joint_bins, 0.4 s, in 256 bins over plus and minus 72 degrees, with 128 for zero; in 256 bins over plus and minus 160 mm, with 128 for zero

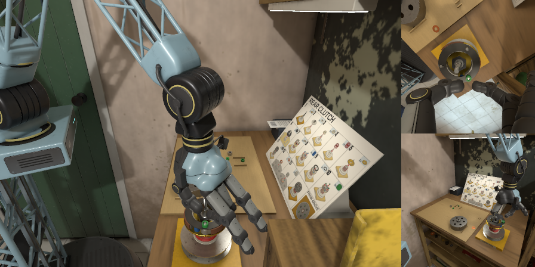R joints 43 29 -7 111 6 38 7, 470 -463 165, 3 -3 -100, 50 -86 4, 15, tips 0 -20 158, 30 123 158, 0 18 160, -30 123 158. Torso joints 530. Camera 329 -831 570, 31 83 -46, 93 -37 -4

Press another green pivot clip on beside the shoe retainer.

117 120 129 134 126 129 136 34 128 126 128 128 128 127 128 130 128 128 128 128 128
